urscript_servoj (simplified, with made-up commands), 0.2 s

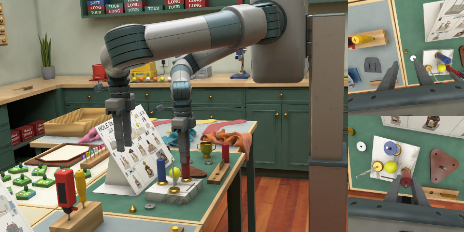R joints 68 6 -106 110 -117 82 -71, 390 72 124, 0 0 -100, 0 -100 0, 31. L joints 85 55 -102 116 80 -77 63, 522 300 238, 0 0 -100, 1 -100 0, 46. Torso joints 878. Base. Camera -126 1547 642, 34 -91 -22, -94 -34 -6
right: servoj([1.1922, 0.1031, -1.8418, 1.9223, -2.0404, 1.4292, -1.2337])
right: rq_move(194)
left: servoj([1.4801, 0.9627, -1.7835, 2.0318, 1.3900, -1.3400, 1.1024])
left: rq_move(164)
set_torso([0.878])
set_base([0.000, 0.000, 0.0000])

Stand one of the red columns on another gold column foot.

right: servoj([1.1856, 0.1049, -1.8472, 1.9181, -2.0491, 1.4241, -1.2352])
right: rq_move(214)
set_base([0.000, 0.000, -0.0003])
